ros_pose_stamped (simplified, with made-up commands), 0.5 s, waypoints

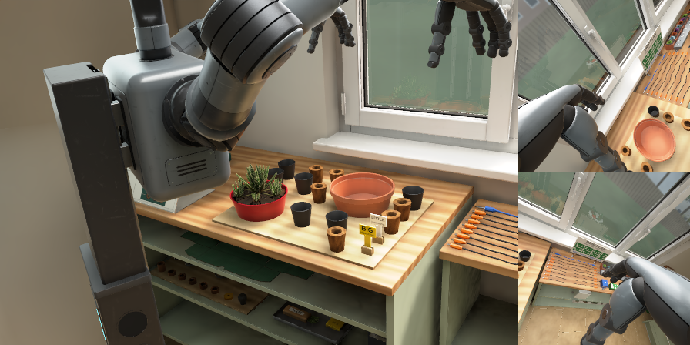R 489 -352 1333, -1 0 -100, 100 0 -1, 96, tips 17 -13 122, 29 106 123, 6 107 125, -18 107 121. L 556 156 1288, -1 0 -100, -100 0 1, 96, tips 17 13 122, 29 -106 123, 6 -107 125, -18 -107 121. Base. Camera -184 -999 1520, 36 85 -39, 90 -43 -10
right_pose: {position: {x: 0.4890, y: -0.3521, z: 1.3327}, orientation: {x: -0.707, y: -0.707, z: 0.001, w: 0.002}}
right_gripper: {position: 0.0960}
right_thumb: {thumb_x: 0.0168, thumb_y: -0.0127, thumb_z: 0.1219}
right_index: {index_x: 0.0291, index_y: 0.1060, index_z: 0.1235}
right_middle: {middle_x: 0.0056, middle_y: 0.1070, middle_z: 0.1246}
right_ring: {ring_x: -0.0180, ring_y: 0.1068, ring_z: 0.1211}
left_pose: {position: {x: 0.5563, y: 0.1558, z: 1.2879}, orientation: {x: 0.707, y: -0.707, z: -0.003, w: 0.002}}
left_gripper: {position: 0.0960}
left_thumb: {thumb_x: 0.0169, thumb_y: 0.0127, thumb_z: 0.1220}
left_index: {index_x: 0.0291, index_y: -0.1060, index_z: 0.1235}
left_middle: {middle_x: 0.0056, middle_y: -0.1069, middle_z: 0.1246}
left_ring: {ring_x: -0.0180, ring_y: -0.1070, ring_z: 0.1210}
base: {forward: 0.0000, left: 0.0000, turn_left: 0.000}

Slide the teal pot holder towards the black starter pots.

right_pose: {position: {x: 0.4838, y: -0.3497, z: 1.3359}, orientation: {x: -0.707, y: -0.707, z: 0.000, w: 0.000}}
left_pose: {position: {x: 0.5499, y: 0.1582, z: 1.2909}, orientation: {x: 0.707, y: -0.707, z: 0.000, w: 0.000}}
base: {forward: -0.0005, left: 0.0000, turn_left: 0.007}
